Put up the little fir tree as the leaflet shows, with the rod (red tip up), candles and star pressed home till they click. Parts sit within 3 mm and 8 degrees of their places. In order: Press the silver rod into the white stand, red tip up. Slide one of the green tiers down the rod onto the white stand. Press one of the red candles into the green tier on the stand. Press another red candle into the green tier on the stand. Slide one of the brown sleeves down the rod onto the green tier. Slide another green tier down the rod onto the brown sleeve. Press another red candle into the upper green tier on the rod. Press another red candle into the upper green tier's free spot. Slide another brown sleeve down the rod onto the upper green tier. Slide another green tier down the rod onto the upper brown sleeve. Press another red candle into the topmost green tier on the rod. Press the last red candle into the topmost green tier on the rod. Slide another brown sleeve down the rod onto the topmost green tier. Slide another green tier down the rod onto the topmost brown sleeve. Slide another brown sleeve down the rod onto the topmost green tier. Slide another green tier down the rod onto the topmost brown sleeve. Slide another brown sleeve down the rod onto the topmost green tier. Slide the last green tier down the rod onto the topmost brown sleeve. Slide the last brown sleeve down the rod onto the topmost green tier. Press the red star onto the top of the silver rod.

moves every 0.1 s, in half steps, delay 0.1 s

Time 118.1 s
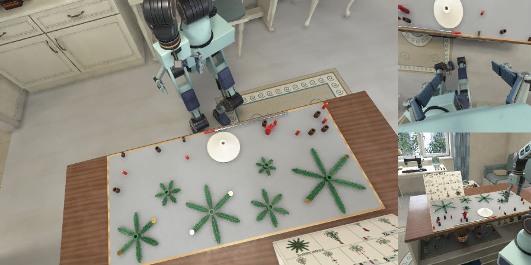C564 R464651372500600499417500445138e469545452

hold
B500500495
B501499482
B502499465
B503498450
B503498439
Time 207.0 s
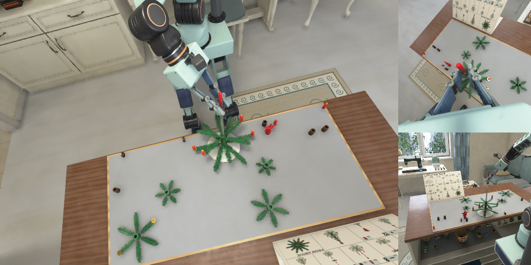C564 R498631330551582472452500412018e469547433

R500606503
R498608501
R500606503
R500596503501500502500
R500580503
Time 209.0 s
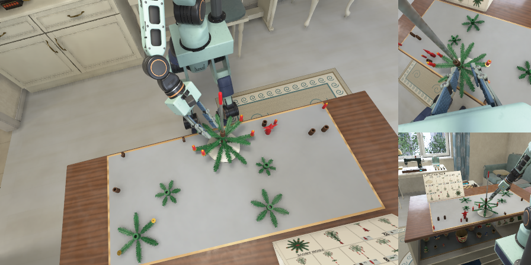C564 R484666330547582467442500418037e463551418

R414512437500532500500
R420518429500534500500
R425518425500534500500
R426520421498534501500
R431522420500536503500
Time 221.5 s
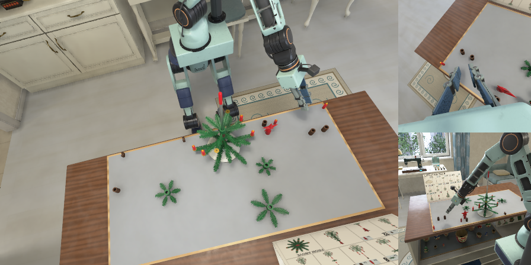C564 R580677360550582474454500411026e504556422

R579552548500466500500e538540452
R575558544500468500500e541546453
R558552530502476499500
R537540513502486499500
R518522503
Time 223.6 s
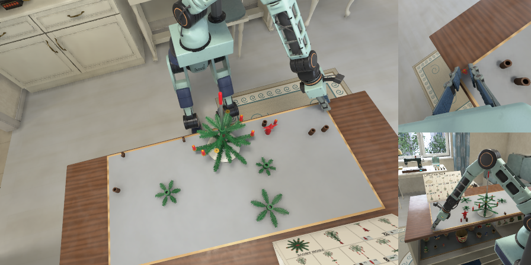C564 R609701372557582490483500401021e521576404

hold
hold
hold
hold
hold
R490476498500502500500
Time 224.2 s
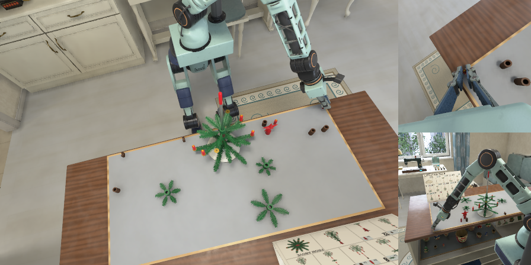C564 R609701372557582490483500401011e521575405

R476452494500504500500
R447436489500506500500
R423438486500508500500
R407442481502508499500e440446534
R401448481503506500500e440450537
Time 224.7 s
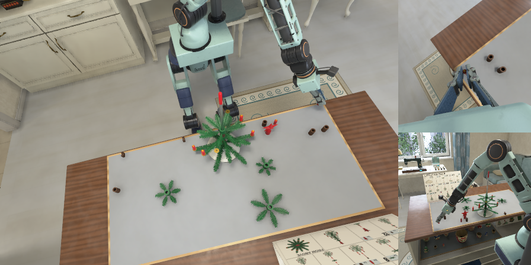C564 R596687369556581487478500402011e513565411

R402452482501504502500
R400454479
R398454481501502502500
R399456482
R395458480501502502500
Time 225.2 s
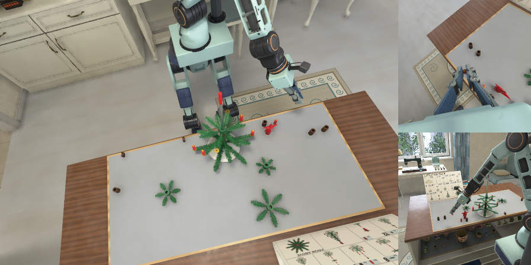C564 R569674363556582485475500403011e496554420

R398460481501504502500
R397460479501506502500
R396460478501508502500
R396464478500510500500
R396464478500512500500
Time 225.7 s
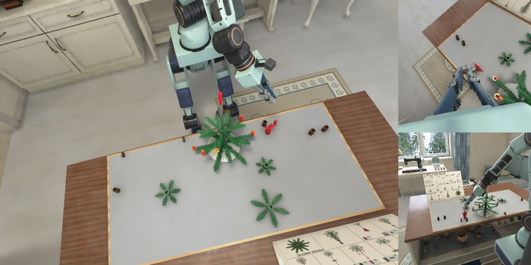C564 R541663358555582483470500405011e481548431

R394466479501514502500
R394468476501514502500
R396474478501516502500
R397480476501516502500
R422496481500514500500
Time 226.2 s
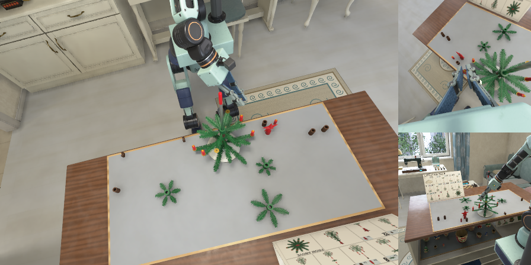C564 R513654352552582475457500410011e473546439

R450510487500510500500
R475512495
hold
hold
hold
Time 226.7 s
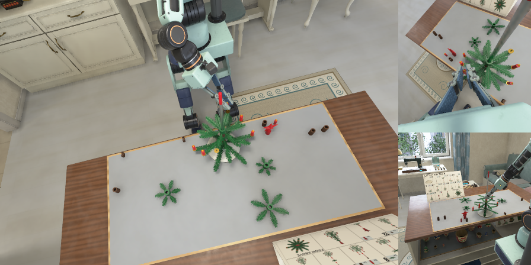C564 R503655350551582473452500412011e471546439

hold
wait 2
R502506496501500502500
R503514495504500502500
R503516497
R500514500500502500500
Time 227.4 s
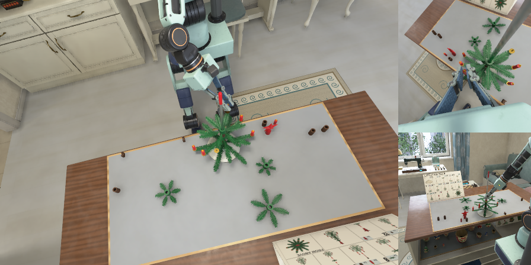C564 R504657349550583474452501412011e472546437

R500514503494502502500
R501520504490500503500
R503522503490500503500
R500520503494500502500
R500514503497500503500
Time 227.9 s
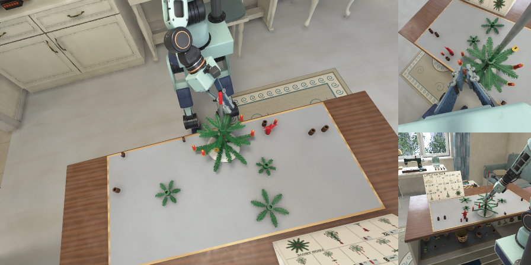C564 R504661349549581468452495413011e472546437

R498512501501500502500
R500502500506500501500
R500492497509500498500
R502486496510500497500
R499486496510500497500
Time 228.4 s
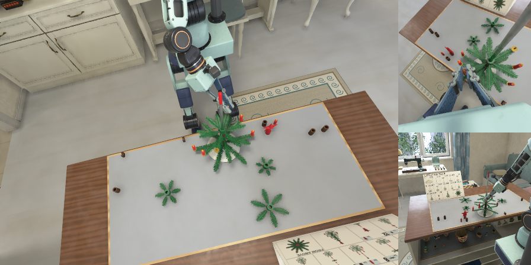C564 R504660349549582470452497413011e472546437

R500490497
R500496500
R500498500500500500500
hold
hold
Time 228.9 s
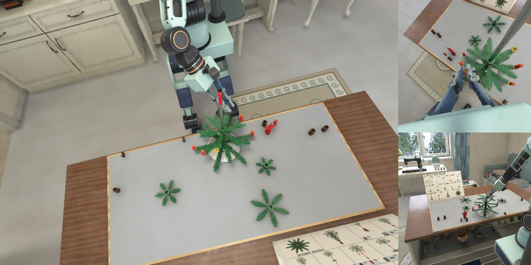C564 R504659349550583474452501412011e473546436

hold
R500504500
R500508500498500501515
hold
hold
hold
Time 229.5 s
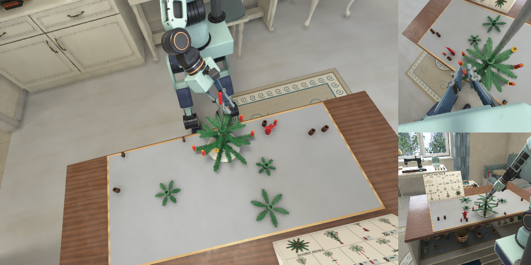C564 R504660349549583473452500412021e473546435

R497498503
R483486511501496502500
R470470517504490502500
R470462517504482505500
R482462515505474509500
